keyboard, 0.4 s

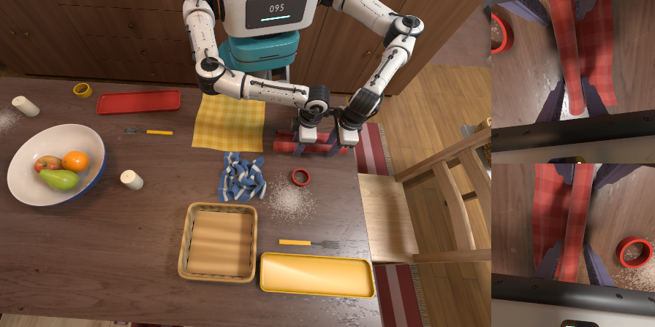R 202 737 418, 0 100 0, -6 0 -100, 46. L 326 737 411, 0 100 0, 6 0 100, 37. Base. Camera 754, 2 90 43, 100 -2 0

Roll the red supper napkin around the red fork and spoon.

R> r5 L> r5 z2
